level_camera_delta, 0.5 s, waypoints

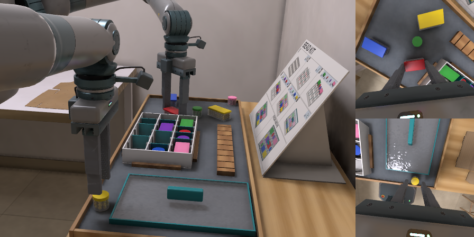R -133 370 646, 0 100 0, -10 0 -99, 45. L 4 396 1136, 0 100 0, 62 0 -78, 69. Camera 1228, 1 35 94, 100 -4 0

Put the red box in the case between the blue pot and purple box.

R500500499 L500476499500500500490
